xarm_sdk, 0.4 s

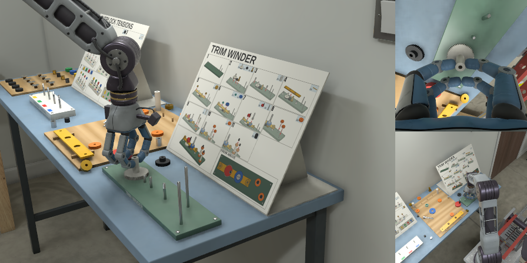R 13 -440 858, 2 1 -100, -51 86 0, 14, tips 18 -16 131, 18 14 131, -18 8 128, -18 -8 128. Base. Camera -1006 -37 1335, 81 -47 -35, -51 -86 -4
arm.set_servo_cartesian([13.0, -440.4, 858.1, 179.9, 1.4, -149.5])
arm.set_gripper_position(92)
arm.move_thumb(18.4, -15.7, 130.6)
arm.move_index(18.4, 13.9, 131.0)
arm.move_middle(-18.4, 7.9, 128.5)
arm.move_ring(-18.4, -7.9, 128.5)
base.move(0.0, 0.0, 0.0)

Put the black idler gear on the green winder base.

arm.set_servo_cartesian([13.0, -440.5, 857.9, 179.9, 1.5, -149.5])
arm.set_gripper_position(185)
arm.move_thumb(18.4, -21.6, 130.5)
arm.move_index(18.4, 21.5, 130.5)
arm.move_middle(-18.4, 20.3, 130.0)
arm.move_ring(-18.4, -20.3, 130.0)
base.move(0.1, 0.0, 0.0)
